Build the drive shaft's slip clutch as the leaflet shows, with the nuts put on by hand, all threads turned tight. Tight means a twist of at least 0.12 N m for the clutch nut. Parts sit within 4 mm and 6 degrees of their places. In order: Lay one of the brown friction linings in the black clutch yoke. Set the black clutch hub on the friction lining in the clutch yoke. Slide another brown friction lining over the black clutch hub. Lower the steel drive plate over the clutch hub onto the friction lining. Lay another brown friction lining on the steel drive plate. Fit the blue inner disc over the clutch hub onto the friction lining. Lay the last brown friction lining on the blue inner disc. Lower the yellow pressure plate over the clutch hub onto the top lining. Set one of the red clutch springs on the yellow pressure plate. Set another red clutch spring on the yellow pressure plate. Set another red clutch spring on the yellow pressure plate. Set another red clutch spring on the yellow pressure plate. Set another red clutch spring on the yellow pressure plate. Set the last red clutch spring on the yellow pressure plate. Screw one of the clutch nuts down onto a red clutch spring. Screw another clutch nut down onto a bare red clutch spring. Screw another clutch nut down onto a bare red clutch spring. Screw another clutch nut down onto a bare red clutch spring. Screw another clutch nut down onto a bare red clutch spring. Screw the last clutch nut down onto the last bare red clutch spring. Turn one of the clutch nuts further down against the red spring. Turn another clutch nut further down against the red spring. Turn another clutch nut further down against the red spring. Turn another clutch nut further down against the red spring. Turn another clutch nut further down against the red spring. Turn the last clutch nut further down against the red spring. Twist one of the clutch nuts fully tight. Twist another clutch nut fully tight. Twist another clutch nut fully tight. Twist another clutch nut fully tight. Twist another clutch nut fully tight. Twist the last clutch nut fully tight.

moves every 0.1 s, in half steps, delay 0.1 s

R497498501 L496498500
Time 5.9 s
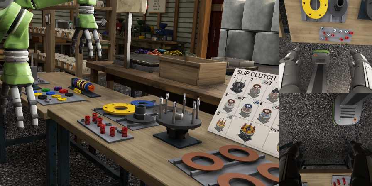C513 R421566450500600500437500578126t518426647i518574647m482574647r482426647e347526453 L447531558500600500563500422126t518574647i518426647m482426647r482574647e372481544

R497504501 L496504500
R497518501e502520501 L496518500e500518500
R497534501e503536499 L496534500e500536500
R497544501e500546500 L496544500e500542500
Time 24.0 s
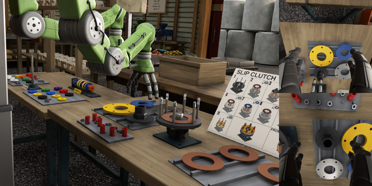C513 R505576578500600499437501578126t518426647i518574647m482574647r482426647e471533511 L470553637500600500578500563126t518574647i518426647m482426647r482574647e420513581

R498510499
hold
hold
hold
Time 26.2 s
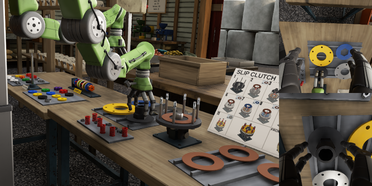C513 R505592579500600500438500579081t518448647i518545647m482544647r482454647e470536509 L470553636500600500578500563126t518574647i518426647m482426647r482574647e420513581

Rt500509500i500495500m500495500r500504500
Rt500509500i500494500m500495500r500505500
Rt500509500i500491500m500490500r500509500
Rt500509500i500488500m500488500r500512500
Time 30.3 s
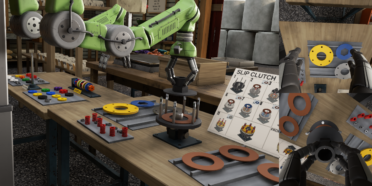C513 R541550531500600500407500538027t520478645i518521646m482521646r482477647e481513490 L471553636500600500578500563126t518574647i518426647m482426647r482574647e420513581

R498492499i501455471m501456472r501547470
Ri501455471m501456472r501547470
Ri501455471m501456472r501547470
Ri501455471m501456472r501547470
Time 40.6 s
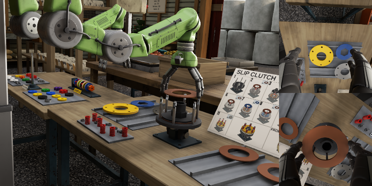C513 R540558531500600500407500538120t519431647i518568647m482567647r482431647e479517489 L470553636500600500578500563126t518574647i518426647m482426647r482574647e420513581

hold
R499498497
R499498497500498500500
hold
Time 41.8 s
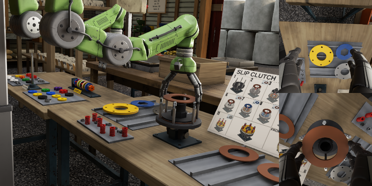C513 R541567532499600500407499538120t519431647i518568647m482567647r482431647e479522489 L470553636500600500578500563126t518574647i518426647m482426647r482574647e420513581

R498550499
R499548497
R499542497
R498530499
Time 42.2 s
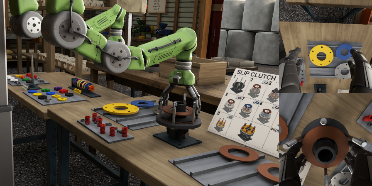C513 R541578532499600500407499538120t519431648i518568647m482567647r482432647e478527488 L470553636500600500578500563126t518574647i518426647m482426647r482574647e420513581

R498518499
R498506499
hold
hold
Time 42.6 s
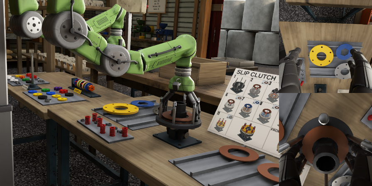C513 R541581532500600500407500538120t519431648i518568647m482567647r482432647e478528488 L470553636500600500578500563126t518574647i518426647m482426647r482574647e420513581

hold
Rt499508502i501486503m501487503r501516504 L512512486498500499500t500497500i500503500m500503500r500497500
Rt500503501i500495501m500496501r500505501 L527526472496500495500t500492500i500509500m500509500r500491500
R499498497t500499500i500501500m500501500r500499500 L541540457494500494500t500488500i500512500m500512500r500488500
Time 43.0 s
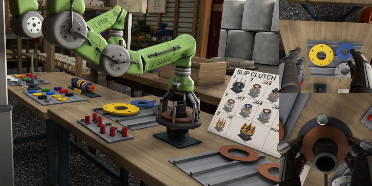C513 R541581532500600500407500538121t519431647i518568647m482568647r482431647e478528488 L473556633501600498578500563125t518571647i518430647m482430647r482570647e421515581

R499492497t500499500i500501500m500501500r500499500 L550548448494502494500t500489500i500511500m500511500r500489500
R499470497t500498500i500502500m500502500r500498500 L554552446492502493500t500492500i500511500m500511500r500489500
R498442499t500498500i500502500m500502500r500498500 L554550446492500493500t500494500i500511500m500511500r500489500
R498416499t500497500i500503500m500503500r500497500 L552552445493500492500t500495500i500511500m500511500r500489500
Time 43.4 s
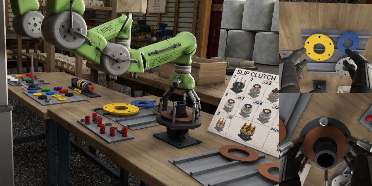C513 R541575532500600500407500538126t519428647i518571647m482570647r482429646e478526488 L485567622505600493579501562098t518558647i518444647m482444647r482556647e425521578

R497406501500498500500m500503500 L551552446493500492500t500495500i500511500m500511500r500489500
R497414514500490500500i500502500 L551552446491502492500t500493500i500511500m500511500r500489500
R497432533503480499500 L550550448492502493500t500492500i500511500m500511500r500489500
R497464546505472499500t500500499 L543542458495500493500t500491500i500512500m500512500r500488500
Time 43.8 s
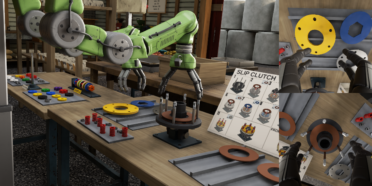C513 R541557535501600502405500531126t519426647i518574647m482574647r482426646e480517491 L497579611509599487579501561077t518550647i518457647m482457647r482543647e428526575

R496490555505468499500 L532530468497500494500t500491500i500512500m500512500r500488500
R495500557505466499500 L517514482498500496500t500491500i500505500m500505500r500495500
R494500559507466499500 L503502495t500492500i500505500m500505500r500495500
R494500559507466499500 Lt500489500i500503500m500503500r500497500
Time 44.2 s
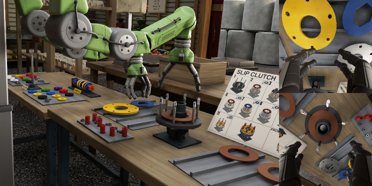C513 R540557548500600506400500506126t519426646i518574647m482574647r482426646e483515496 L502583606511598485579500561057t518539647i518466647m482466647r482534647e430527573

R495498557507466499500 Lt500496499i500508498m500508498r500492498
R493500556507466499500 Lt500485496i500524493m500524493r500476493
R496500555507466499500 Lt500497500i500501500m500501500r500499500
R496500555508466502500 Li500494502m500494502r500506502
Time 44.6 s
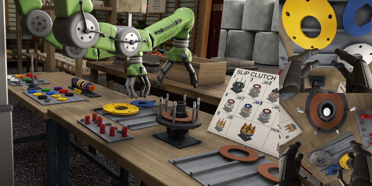C513 R539557561498599510402500480126t519426646i518574647m482574647r482426646e486513503 L502583606512598485579500561029t518527645i518482643m482482643r482518643e430527573

R497500558508466502500
R495506557507466499500 Li500494501m500494501r500506501
R496514555507466499500
R497536554508468502500
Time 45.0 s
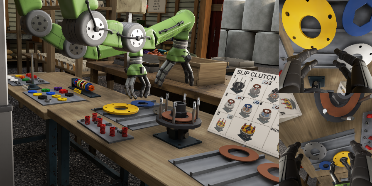C513 R539559574493599513411500455126t519426646i518574647m482574647r482426646e490510510 L502583606512598485579500561045t518530647i518470647m482470647r482530647e430527573

R496558551507470504500
R496580539506478501500
R498590524504486500500
R496582511503492499500
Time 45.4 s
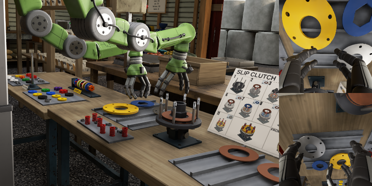C513 R538575583488598514420499440126t519426646i518574647m482574647r482426646e493511516 L502583607512598485579500561045t518530647i518470647m482470647r482530647e430527573

R497562505503496499500
R498534499
R499510497501500498500
hold
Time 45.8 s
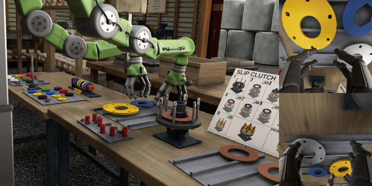C513 R538584584488598515421500438126t519426646i518574647m482574647r482426646e494513517 L502583606512598485579500561045t518530647i518470647m482470647r482530647e430527573

hold
hold
hold
B503500500
B510500500
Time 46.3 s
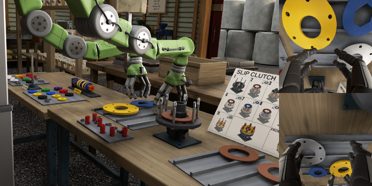C513 R538584584488598515421500438126t519426646i518574647m482574647r482426646e494513517 L502583607512598485579500561045t518530647i518470647m482470647r482530647e430527574

B520500500
B530500500
B538500501
B543500501
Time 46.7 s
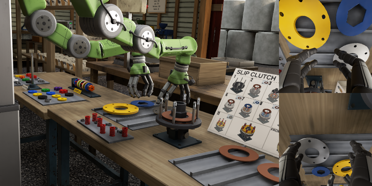C513 R545583590488598515421500438126t519426646i518574647m482574647r482426646e503513525 L509582612512598485579499561045t518530647i518470647m482470647r482530647e439527581

B545501501
B544501500
B539500500
B531500501
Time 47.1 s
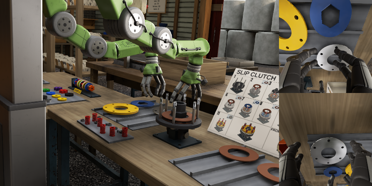C513 R561584603488598515421499438126t519426646i518574647m482574647r482426646e517513537 L524584626511598485579500561045t518530647i518470647m482470647r482530647e453527593

B522500501
B512500500
hold
R494496494
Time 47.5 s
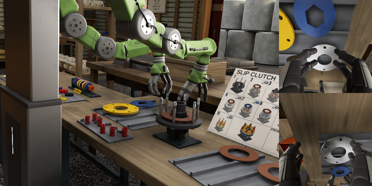C513 R567584608488598515421500438126t519426646i518574647m482574647r482426646e522514541 L531583631512598485579500561045t518530647i518470647m482470647r482530647e458527597

hold
hold
hold
hold
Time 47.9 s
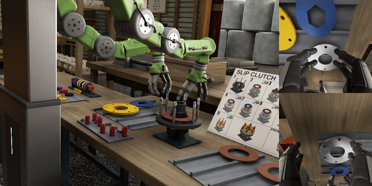C513 R566583607488598515421500438126t519426646i518574647m482574647r482426646e522513541 L529583630512598485579500561045t518530647i518470647m482470647r482530647e458527597

hold
hold
hold
R487500490t500504500i500497500m500498500r500503500 L495502497
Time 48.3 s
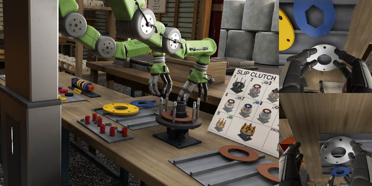C513 R566584608488598515421500438126t519426646i518574647m482574647r482426646e522513541 L530583631512598485579500561045t518530647i518470647m482470647r482530647e458527597

R479504484t500509500i500491500m500492500r500509500 L497508498
R476508482t500513500i500488500m500489500r500512500 L497510498
R478506483t500511500i500489500m500490499r500512500 L496510500
R476506482t500508500i500489500m500490499r500512500 L494510499
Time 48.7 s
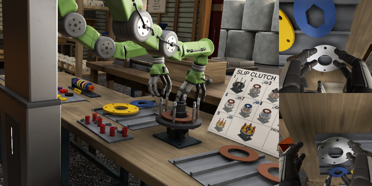C513 R563585605488598515421500438110t519437646i518563647m482564647r482437647e518518537 L530585630512598485579500561045t518530647i518470647m482470647r482530647e457528597

R477506480t500505500i500489500m500489500r500512500 L495510497
R477506480t500504500i500489500m500488500r500512500 L497508498
R476506482t500505500i500489500m500488500r500512500 L497508498
R476506482t500507500i500489500m500488500r500512500 L497510498
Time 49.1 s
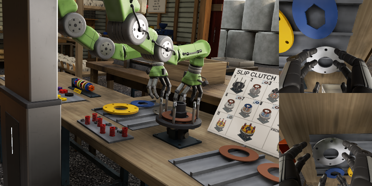C513 R558587601488598515421500438090t519444647i518551647m482551647r482451647e514522533 L529587630512598485579500561045t518530647i518470647m482470647r482530647e457528597

R478508483t500508500i500489500m500488500r500512500 L497510498
R485514487t500509500i500489500m500488500r500512500 L498510499
R489520491t500509500i500488500m500488500r500510500 L498510499
R493514496t500509500i500495500m500495500r500505500
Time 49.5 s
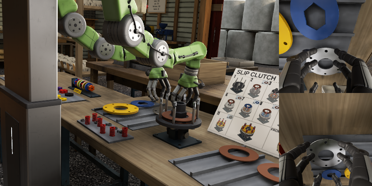C513 R554589598488598515421500438068t519454647i518538647m482537647r482465647e511525530 L529590630512598485579500561045t518530647i518470647m482470647r482530647e457529596

Rt500509500i500495500m500495500r500503500 L498500499
Rt500511500i500497500r500502500
Rt500508499i500485497m500486497r500514497
Rt500501500i500498500m500499500r500501500
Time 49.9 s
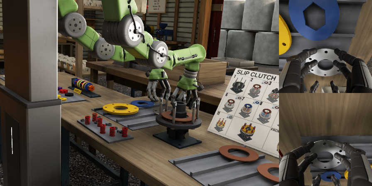C513 R554591598488598515421500438049t519466647i518532647m482531647r482469647e511525530 L529591630512598485579500561045t518530647i518470647m482470647r482530647e457529596

R499498497t500503500i500497500m500497500r500502500
Rt500501500i500506501m500505501r500494501
R502498497t500502500
Ri500503500
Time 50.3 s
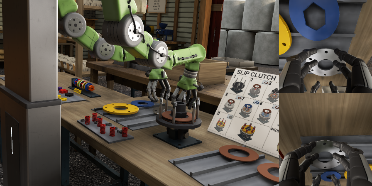C513 R554591598488598515421500438043t519469646i518528647m482528646r482472646e511525530 L529591630512598485579500561045t518530647i518470647m482470647r482530647e457529596

hold
hold
Lm500482501r500518501
Lm500480501r500520501
Lm500480500r500520500
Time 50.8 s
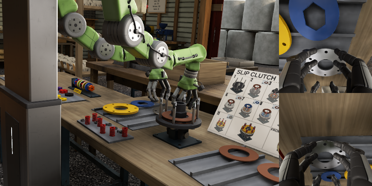C513 R554591598488598515421500438045t519469646i518530647m482530646r482470646e511525530 L529591630512598485579500561045t518530647i518470647m482462648r482538648e457529596

Lm500480498r500520498
Lm500480497r500520497
Lm500480496r500520496
Lm500481494r500519494
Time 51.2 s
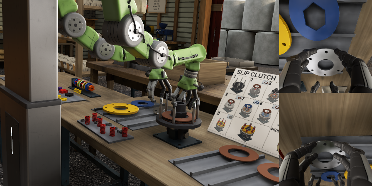C513 R554591598488598515421500438045t519469646i518530647m482530646r482470646e511525530 L529591630512598485579500561045t518531647i518470647m482437646r482563646e457529596

Lm500481493r500519493
Lm500485494r500515494
Lm500489496r500511496
Lm500492497r500508497
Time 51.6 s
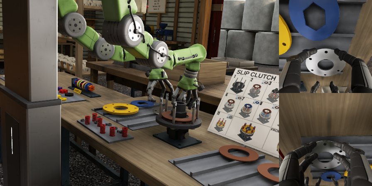C513 R554591598488598515421500438045t519469646i518530647m482530646r482470646e511525530 L529591630512598485579500561045t518530647i518470647m482417639r482583639e457529596

Lm500493497r500507497
Rm500511500r500489500 Lm500493497r500507497
Rm500519501r500481501 Lm500493497r500507497
Rm500519500r500481500 Lm500494496r500506496
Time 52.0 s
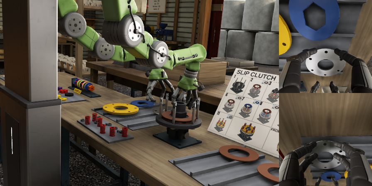C513 R554591598488598515421500438045t519469646i518530647m482534647r482465647e511525530 L529591630512598485579500561045t518531647i518470647m482407636r482593636e457529596

Rm500520499r500480499 Lm500493496r500507496
Rm500520497r500480497 Lm500493495r500507495
Rm500520496r500480496 Lm500494495r500506495
Rm500519495r500481495
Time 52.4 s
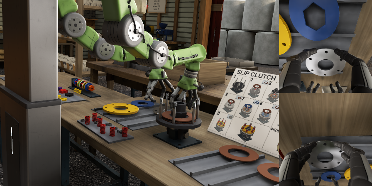C513 R554591598488598515421500438045t519469646i518530647m482559646r482441646e511525530 L529591630512598485579500561045t518531647i518470647m482398630r482602630e457529596

Rm500518494r500483494 Lm500497497r500503497
Rm500514495r500486495 Lm500495495r500505495
Rm500510497r500490497
Rm500507498r500493498 Lm500496496r500504496
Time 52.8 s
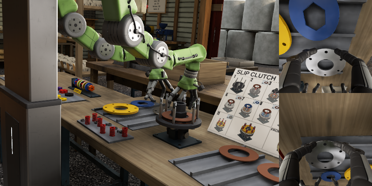C513 R554591598488598515421500438045t519469646i518530647m482579640r482421640e511525530 L529591630512598485579500561045t518531647i518470647m482399631r482601630e457529596

Rm500506498r500494498
Rm500506498r500494498
R498502499m500506498r500494498 L498502499
R497520501m500505498r500495498 L502520497
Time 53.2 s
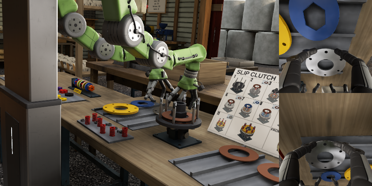C513 R554591598488598515421500438045t519469646i518530647m482587637r482413637e511525530 L529591630512598485579500561045t518531647i518470647m482399630r482602630e457529596

R497538501m500505498r500495498 L506538494
R496548502501502498500m500505497r500495497 L506546494
R498544503m500505497r500495497 L506542494
R494526503m500505497r500495497 L505526491
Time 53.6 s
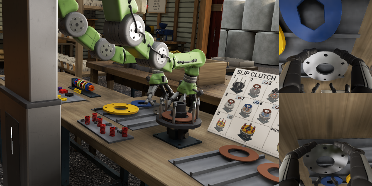C513 R554599599489598515421500439045t519469646i518530647m482593635r482407635e511527531 L530599630511598485579500561045t518531647i518470647m482398630r482602630e458530597

R492506507500500500500r500496498 L507508488
R490498510m500504498r500496498 L505498487
R488498509m500503498r500496498 L505498487
R488498509m500504498r500496497 L508498486
